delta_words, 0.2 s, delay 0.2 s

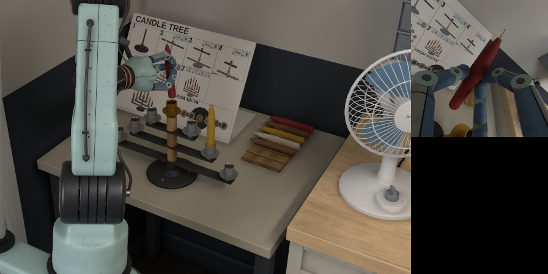R -72 754 1462, 66 20 72, 75 -25 -61, 14, tips 0 -24 146, 8 6 143, -9 6 143. Base. Camera 1039, 1 55 83, 100 -2 0

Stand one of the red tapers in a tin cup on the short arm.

R left 37 up 1 near 33 tipaway 14 cw 9 tipleft 1 close 14t500511496i494495496m505496497 B500500500
